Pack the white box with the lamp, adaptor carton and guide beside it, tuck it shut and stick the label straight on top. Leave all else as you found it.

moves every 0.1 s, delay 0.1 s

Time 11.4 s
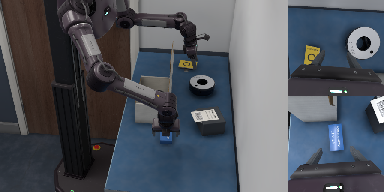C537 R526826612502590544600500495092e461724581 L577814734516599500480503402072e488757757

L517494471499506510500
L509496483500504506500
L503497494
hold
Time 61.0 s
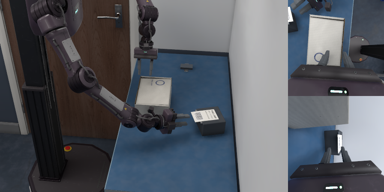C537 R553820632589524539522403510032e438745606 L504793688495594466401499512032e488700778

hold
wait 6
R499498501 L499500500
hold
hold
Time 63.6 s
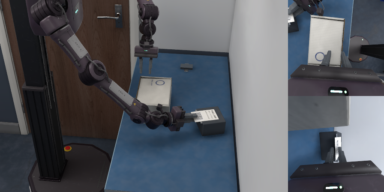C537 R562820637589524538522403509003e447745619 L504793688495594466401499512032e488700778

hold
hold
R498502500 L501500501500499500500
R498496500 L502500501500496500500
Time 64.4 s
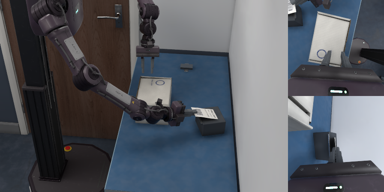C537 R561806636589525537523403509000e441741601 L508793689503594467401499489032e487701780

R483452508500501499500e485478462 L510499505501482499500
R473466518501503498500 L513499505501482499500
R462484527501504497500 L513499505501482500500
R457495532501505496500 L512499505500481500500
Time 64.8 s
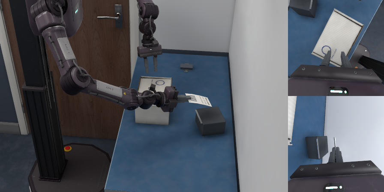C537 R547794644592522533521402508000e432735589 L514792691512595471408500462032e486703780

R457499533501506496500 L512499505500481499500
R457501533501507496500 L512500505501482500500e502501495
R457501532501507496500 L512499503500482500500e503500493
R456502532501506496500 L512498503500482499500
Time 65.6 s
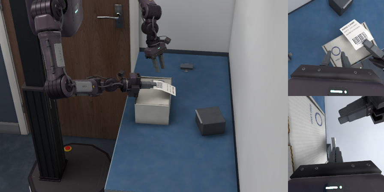C537 R512795670598513516513401502000e415750601 L524792694526595481440500420032e487705777

R476500518501504497500 L505499502500490500500
R487500509 L502499501500495500500
hold
R499500500
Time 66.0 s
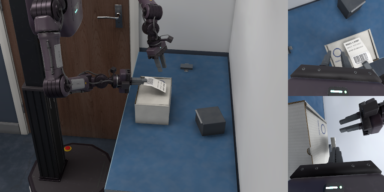C537 R506795675599510512510401501000e412753606 L526792695527595483448500415032e487706776

hold
hold
hold
R499504500 L500502492
R500509500 L500505482
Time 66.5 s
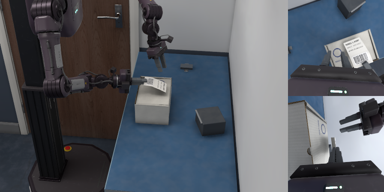C537 R506796675599510512510401501000e412754607 L526792694528595483448500415032e488706774

R499512500 L500508471
R498514500 L501511464e507506463
R497515500 L500514463
R497513500 L500516468
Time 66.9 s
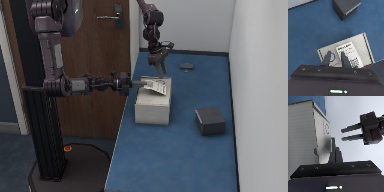C537 R505802675599510512510401501000e412755610 L526796681527595483448500415032e490709760

R496510500 L499521480
R497507501 L499524492
R498503502 L499521499
L499514501
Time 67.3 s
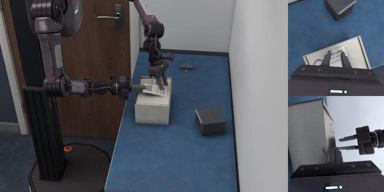C537 R504806675599510512510401501000e411756612 L526806673527595483448500415032e489714753

L499510501
R499500500500500500513 L499506500
hold
hold
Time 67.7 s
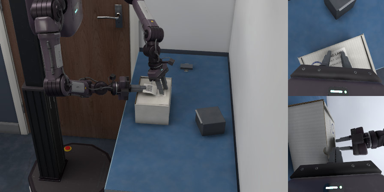C537 R504806675599510512510401501000e411756612 L527809673528594483448500415032e488716752

hold
hold
hold
R498500500
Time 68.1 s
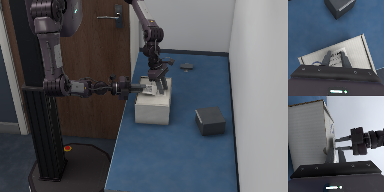C537 R504806675599510512510401501013e411756612 L527809673528594483448500415032e488716752

R492499499
R483498498
R472497496
R467498497
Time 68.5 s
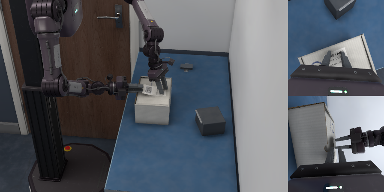C537 R498805674599511512510401501013e408755610 L527809673528595483448500415032e488716752

R475510501
R488523505e498507518
R498530508e503509526
R503529508e504509528
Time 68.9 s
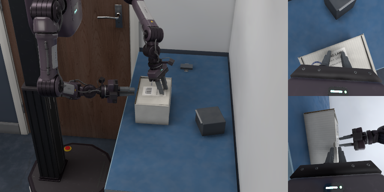C537 R491814676599510512510401501013e405757616 L527809673528595483448500415032e488715752

R505518505
R506506501 L498503500
R504500499 L494503501
L489504501
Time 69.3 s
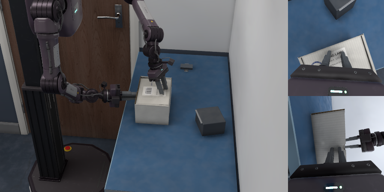C537 R493819677599510512510401501013e406759620 L526809673528594483448500415032e488716752

L482504502e500501504
L476504504
L474504504
L474504505
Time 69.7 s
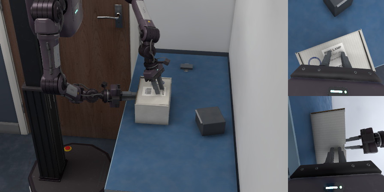C537 R493819677599510512510401501013e406759620 L519809673529594483448500415033e488716755

L475504505
L476504505
L476504504
L475504504
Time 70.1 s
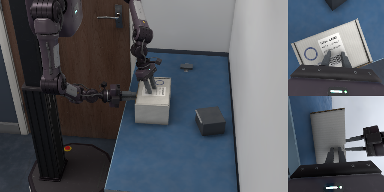C537 R493818677599510512510401501013e406759620 L510810675529594483448500415032e487718758

L479504504e498502501
R499500500 L484502504
R490499495 L489494503
R481496488500500500540 L493483504500500502528
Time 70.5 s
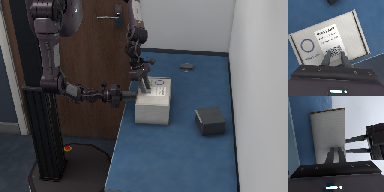C537 R492818676599510512510401501013e406758619 L504809676528594483448500415032e487718759

R475490476500500500540e478491474 L496471511
R476484465500500500540e474485464 L495467522
R482479458500500500540e483480458 L495471533
R489475456499500499540e493476457 L495477541
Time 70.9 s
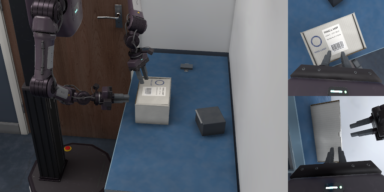C537 R482811659599511512511401501030e397752604 L502795687528595482448499415050e487712770

R493475456500500499537 L496481544
R494476457 L496483542
R494480465 L496486534
R495485475 L496490524e491490521
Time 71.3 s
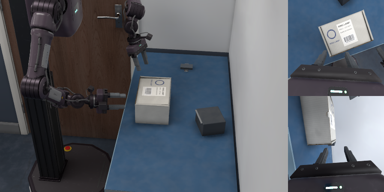C537 R480802643599511512511401501059e394740588 L501789702527595482448499415060e482707787

R497492487 L497494513e496492509
hold
hold
hold
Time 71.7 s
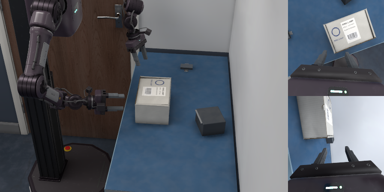C537 R479800640599510512510401501060e394738586 L500788705527595483448500415060e481705790

hold
hold
hold
hold
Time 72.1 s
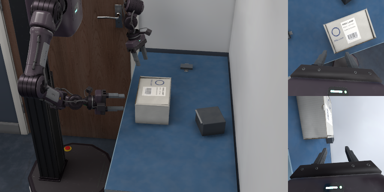C537 R479800640599510512510401501060e394738586 L500788705527595483448500415060e481705790

hold
hold
hold
hold
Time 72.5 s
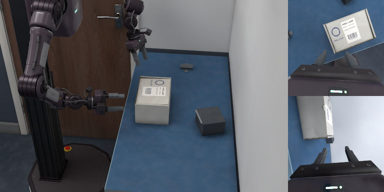C537 R479800640599510512510401501060e394738586 L500788705527595483448500415060e481705790

done
